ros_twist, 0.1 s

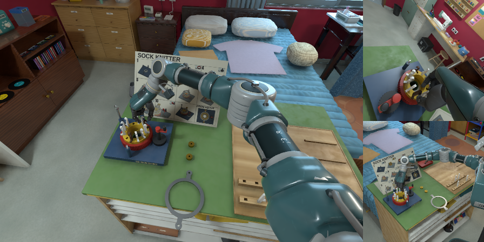R 648 -58 124, 1 0 -100, -2 100 0, 12, tips 15 28 124, 15 66 125, 7 44 74, -10 40 66, -21 39 59. Base. Head -20 47. Camera 130 -30 651, 64 -23 -73, -34 -94 0

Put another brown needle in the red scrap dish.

twist: {linear: {x: 0.005, y: 0.002, z: -0.080}, angular: {x: 0.00, y: 0.00, z: 0.00}}
gripper: {position: 0.012}
thumb: {thumb_x: 0.000, thumb_y: 0.000, thumb_z: 0.000}
index: {index_x: 0.000, index_y: 0.000, index_z: 0.000}
middle: {middle_x: 0.000, middle_y: 0.000, middle_z: 0.000}
ring: {ring_x: 0.000, ring_y: 0.000, ring_z: 0.000}
little: {little_x: 0.000, little_y: 0.000, little_z: 0.000}
cmd_vel: {linear: {x: 0.000, y: 0.000}, angular: {z: 0.00}}
head: {pan: 0.00, tilt: 0.00}
